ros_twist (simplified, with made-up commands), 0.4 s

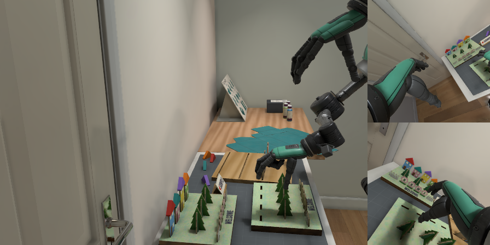R 442 158 147, 35 0 -94, 93 -2 35, 74, tips 15 3 127, 23 92 126, 6 91 125, -10 40 66, -21 39 60. L 348 431 506, 0 0 -100, -100 -1 0, 96, tips 15 12 123, 21 -106 124, 4 -106 125, -13 -107 122, -28 -104 102. Base. Camera 485 1252 621, 20 -95 -25, -98 -20 -4

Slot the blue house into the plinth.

right_twist: {linear: {x: 0.009, y: -0.205, z: 0.024}, angular: {x: 0.00, y: 0.20, z: -0.03}}
right_gripper: {position: 0.048}
right_thumb: {thumb_x: 0.000, thumb_y: 0.026, thumb_z: -0.001}
right_index: {index_x: 0.000, index_y: -0.038, index_z: 0.000}
right_middle: {middle_x: 0.000, middle_y: -0.038, middle_z: 0.000}
right_ring: {ring_x: 0.000, ring_y: 0.000, ring_z: 0.000}
right_little: {little_x: 0.000, little_y: 0.000, little_z: 0.000}
left_twist: {linear: {x: 0.000, y: 0.000, z: 0.000}, angular: {x: 0.00, y: 0.00, z: 0.00}}
left_gripper: {position: 0.096}
left_thumb: {thumb_x: 0.000, thumb_y: 0.000, thumb_z: 0.000}
left_index: {index_x: 0.000, index_y: 0.000, index_z: 0.000}
left_middle: {middle_x: 0.000, middle_y: 0.000, middle_z: 0.000}
left_ring: {ring_x: 0.000, ring_y: 0.000, ring_z: 0.000}
left_little: {little_x: 0.000, little_y: 0.000, little_z: 0.000}
cmd_vel: {linear: {x: 0.000, y: 0.000}, angular: {z: 0.000}}
